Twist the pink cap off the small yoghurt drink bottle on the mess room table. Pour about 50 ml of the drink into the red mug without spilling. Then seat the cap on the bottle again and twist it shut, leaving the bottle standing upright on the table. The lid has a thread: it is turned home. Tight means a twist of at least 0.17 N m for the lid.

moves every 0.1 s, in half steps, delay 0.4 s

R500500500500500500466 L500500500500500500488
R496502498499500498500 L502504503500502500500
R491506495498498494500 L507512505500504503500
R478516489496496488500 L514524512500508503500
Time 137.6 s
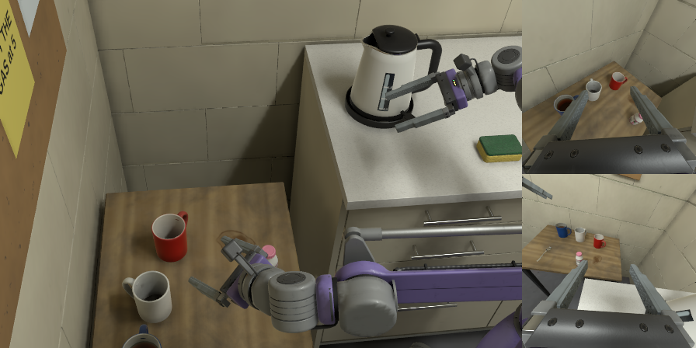C547 R573706487411545495489488599080e668676394 L482718398445554564559470575080e620673359

R465524482494494482500 L525538519499512506500
R449534474491494476500 L533552525499518508500
R440542469492494471500 L539566530500522510500
R431548465495492468500 L543572535502524512500
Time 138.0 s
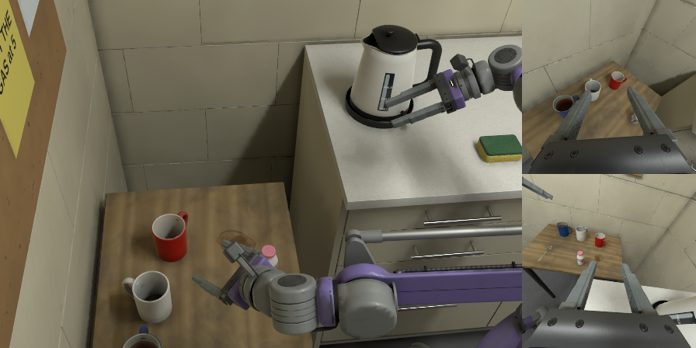C547 R572706486412547494488489599047e669675395 L483719399446553565560471575068e620673359

R426550464500492467500 L546574535500526513500
R423550464502494468500 L546574535500526513500
R423550464506496469500 L546574535500524513500
R423550464510496471500 L546576532501524514500
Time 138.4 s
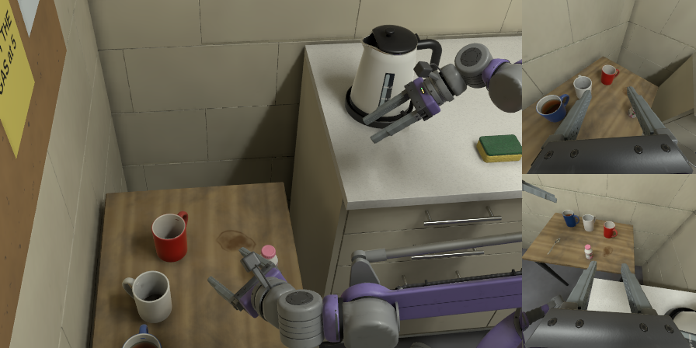C547 R560715480424564486481499598046e671673405 L491733405452550573572475564068e621673358

R421550465514496476500 L547576534503526513500
R420550467516498482500 L546574535503524513500
R418550468519498485500 L544574536503524513500
R418548468520496489500 L540574537504524515500
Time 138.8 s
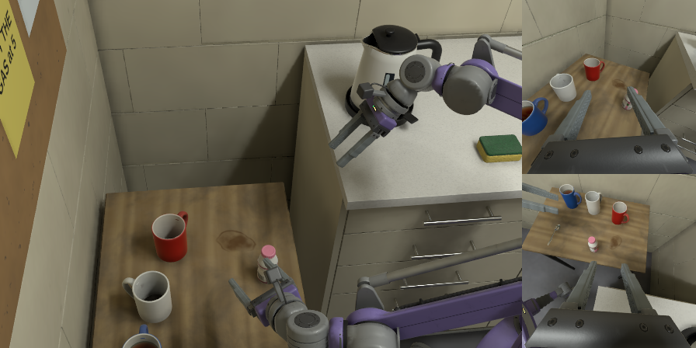C547 R542726472442581486477501597046e665672420 L501749413462544581585484549068e616672357

R418546468522496495500 L531574542504522515500
R424542471522498498500 L518566542502518512500
R433536474518498501500 L505554539501512507500
R449526481514496504500 L501540530
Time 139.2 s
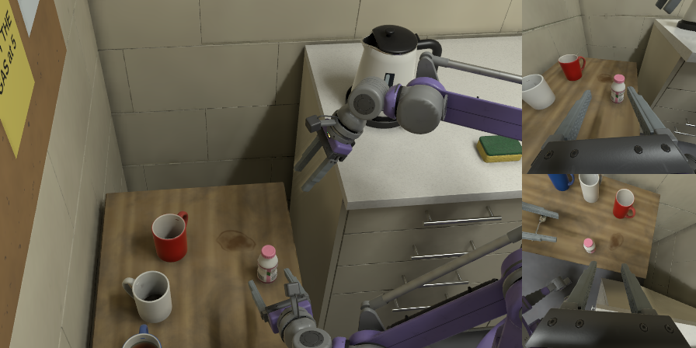C547 R524738464455589496474491596046e651674429 L511766421473538588594493532068e601673359

R467516488508496504500 L501524520500502500500
R485508494504500502500 L500512510
R495502497
hold
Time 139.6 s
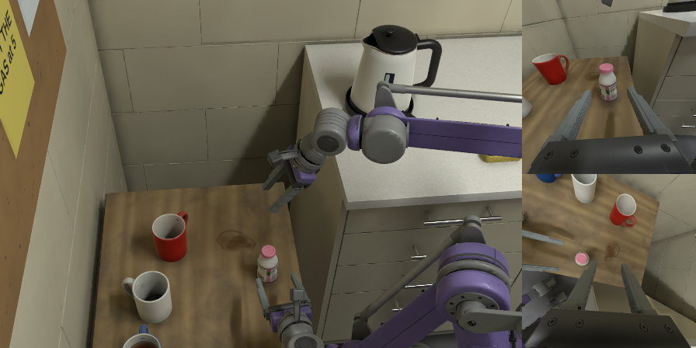C547 R509746459456589508472478594046e638678431 L514778429480534592598500522068e580679364

hold
R501500502 L498500501
L495506507
L491514515
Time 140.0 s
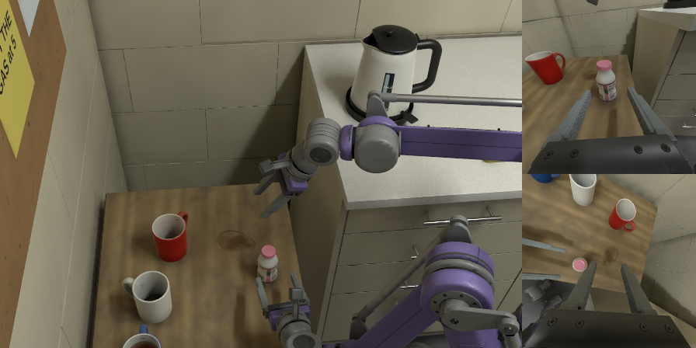C547 R505748457454588511472474592046e635679431 L514782432480534592598500521068e576682365

L486522531
L483526546
L482526558
L486524560
L490518549
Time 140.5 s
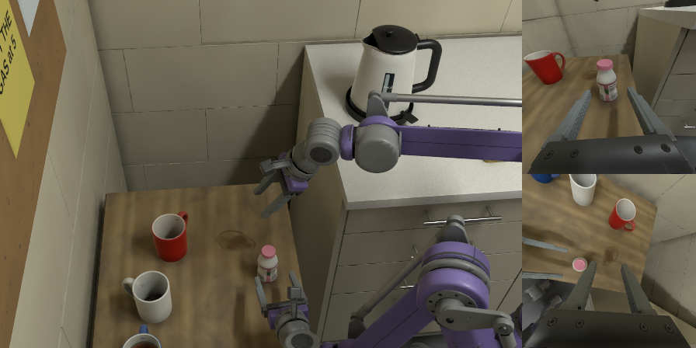C547 R505748457454588511472474592046e635679431 L513783434480534592598500521068e574683366

L492512535
L495508519
L497504510
L500500503
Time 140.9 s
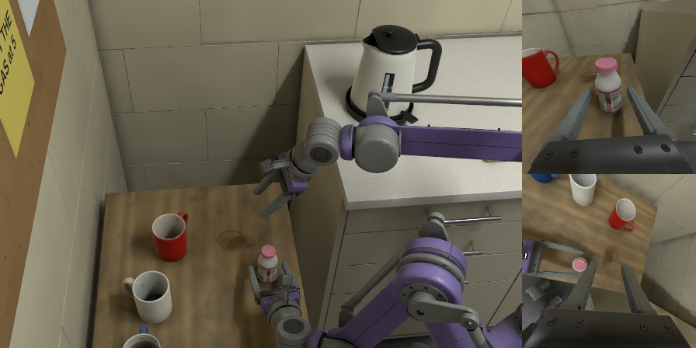C547 R505748457454588511472474592046e635679431 L510789446480534592598500521068e568688372

hold
hold
hold
L500500500500500500494
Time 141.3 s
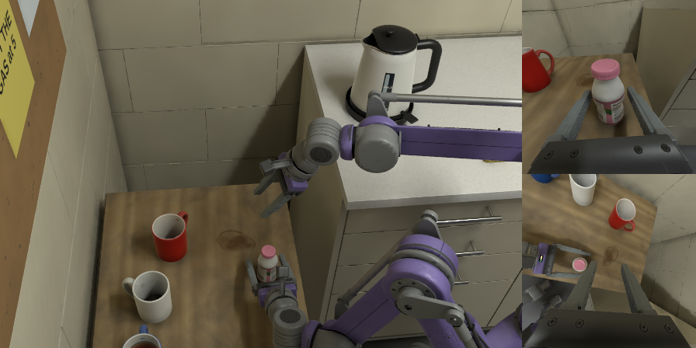C547 R505748457454588511472474592046e635679431 L509791451480534592598500521068e566690375

hold
hold
L500500500500500500494
hold
L500500500500500500494
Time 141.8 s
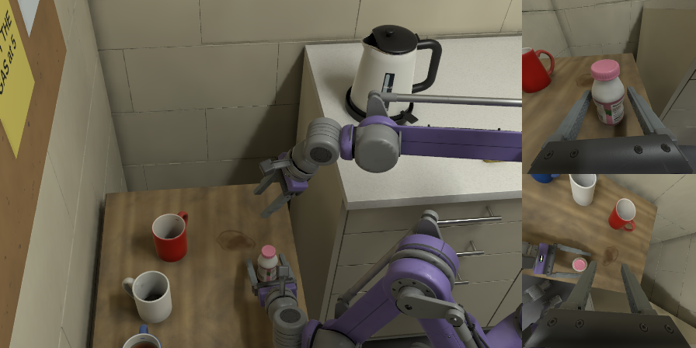C547 R505748457454588511472474592046e635679431 L509791451480534592598500521062e566690375

hold
L500500500500500500494
hold
L500500500500500500494
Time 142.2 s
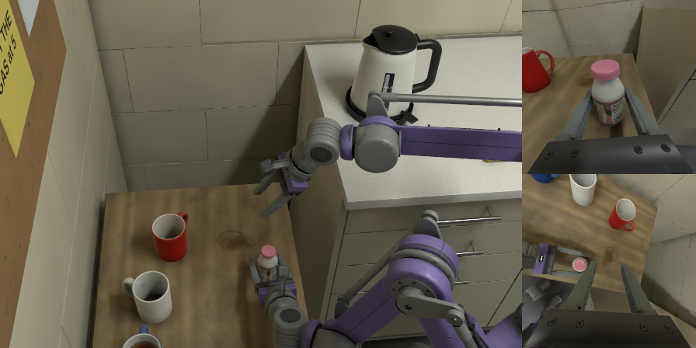C547 R505748457454588511472474592046e635679431 L509791451480534592598500521050e566690375

hold
hold
R499500498500498497500 L500496500500498500500
R498502497499498496500 L500490500500496500494
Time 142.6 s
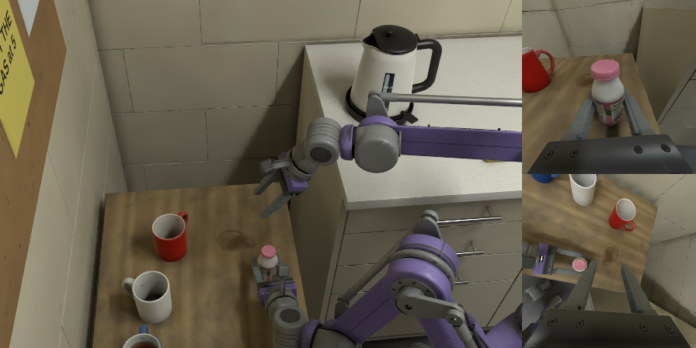C547 R505748457454588511472474592046e635679431 L509791451480534592598500521042e566690375

R497506492498500491500 L491480502500492500500
R496508488496500482500 L478472505500488500500
R489512483496498475500 L465476507500486500500
R487518480495496471500 L453488512502484499500
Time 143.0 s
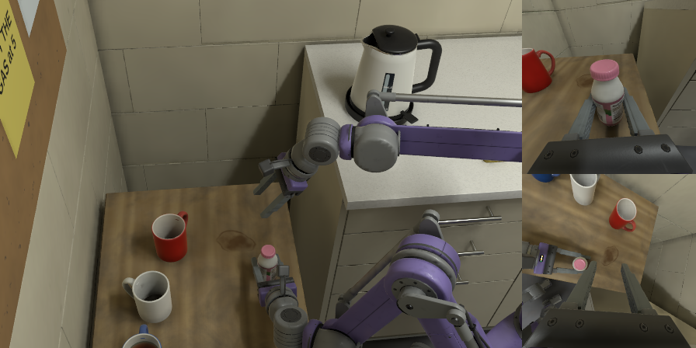C547 R505748457455589510471474592046e635679431 L509790451479534592598500522042e566689375

R485524478492496468500 L456496512502486499500
R487528477492498468500 L469500509501490502500
R490534477494498469500 L482500504
R491544479493498472500 L494498499500498500500
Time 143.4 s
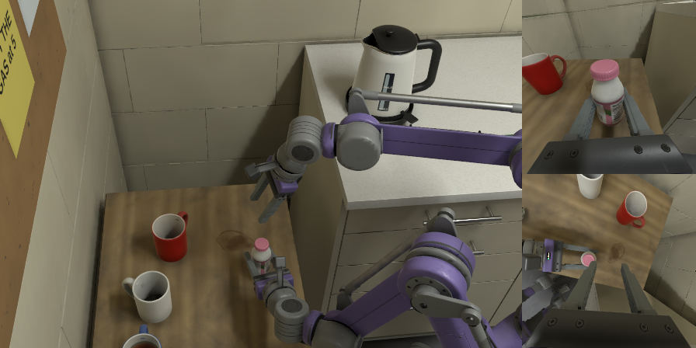C547 R503750454469595508467482592046e627683432 L503786452471534589595500531042e571686373

R493544485495498478500
R497534492 L500500500
R498522497500500497500
R500512500
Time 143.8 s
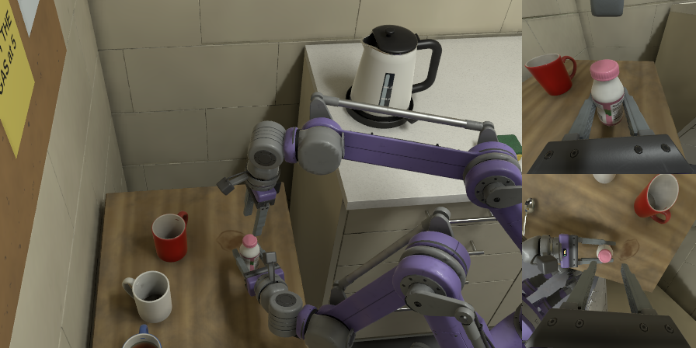C547 R500757449492600502462496592046e610695433 L497785454466534588593500536042e569687374

R500506500
hold
hold
hold
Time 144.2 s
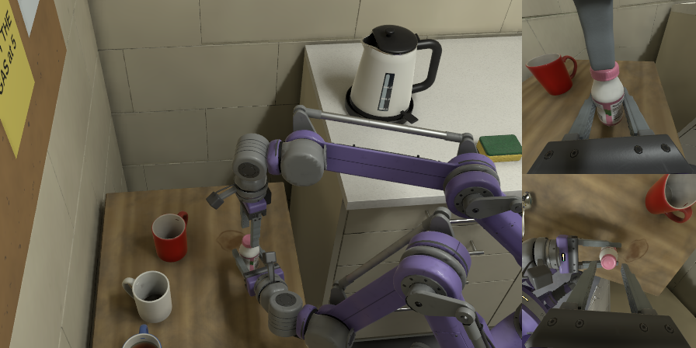C547 R500764447500600500461500592046e602702433 L497785454466534588593500537042e570687374

R500504500
R500510500
R499516498
R499520498
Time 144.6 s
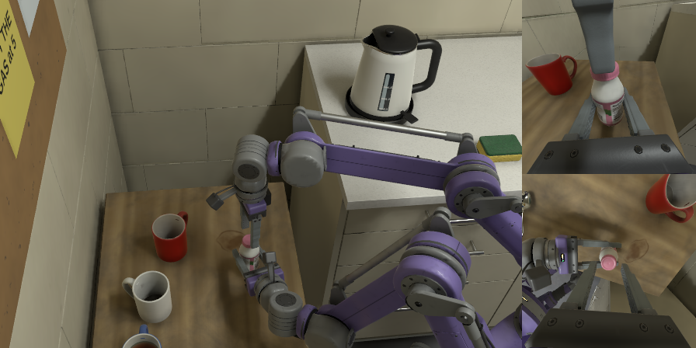C547 R500765447500600501461499592046e602702433 L497785454466534588593500537042e570687374

R500518500
R500512500
R500506500
hold
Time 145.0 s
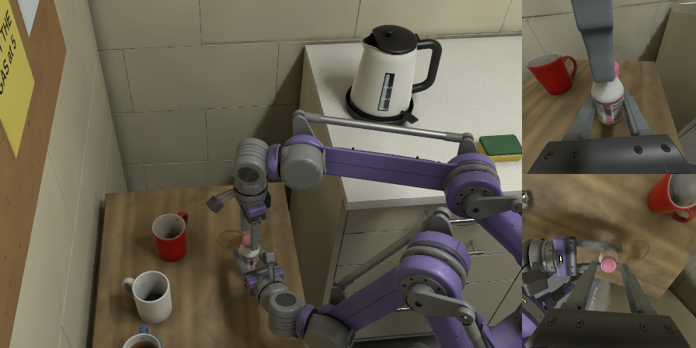C547 R499767447500600501461499592046e602702433 L497785454466534588593500537042e570687374

hold
R500500500499500498494
hold
hold
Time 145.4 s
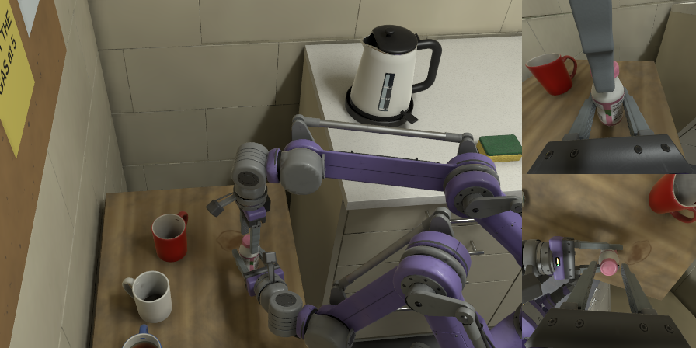C547 R499770447500600501461499592046e602702433 L497785454466534588593500537042e570687374

R500500500501500502494
hold
R500500500500500500494
R500500500
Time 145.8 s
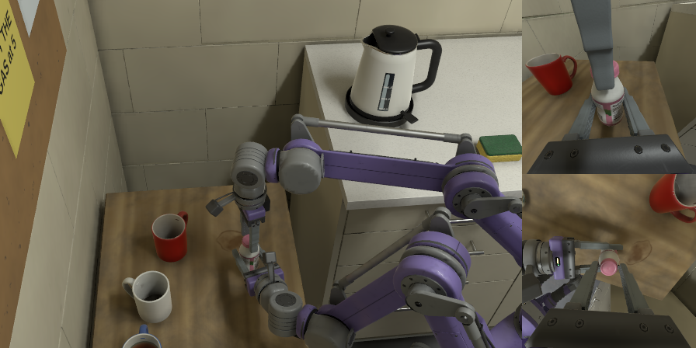C547 R499770447501600500461500592040e602703433 L497785454466534588593500537042e570687374

hold
R500500500500496500500
R500500500500482500494
R500500500500464500500
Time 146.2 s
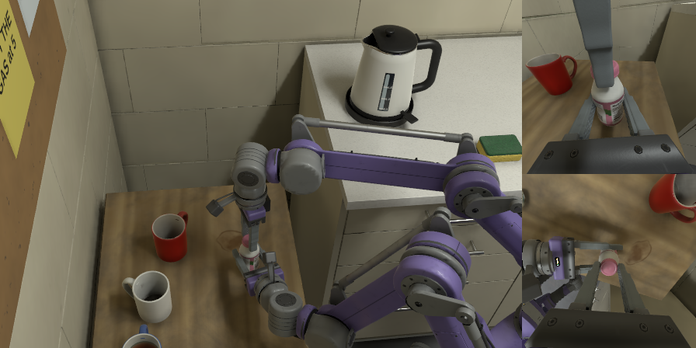C547 R499770447500600500461500592033e602702433 L497785454466534588593500537042e570687374

R500500500500444500500
R500500500500426500500 L501500502500504500500
R500500500500410500500
R500498500500400500500
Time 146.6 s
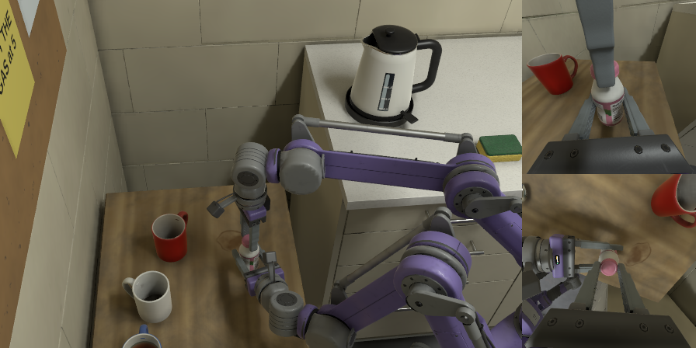C547 R499770447500600500453500588033e602702433 L497785454465534587593500538042e570687374

R500498500500396500500
R502498499500396500500
R500498500500396500500
R500498500502394499500
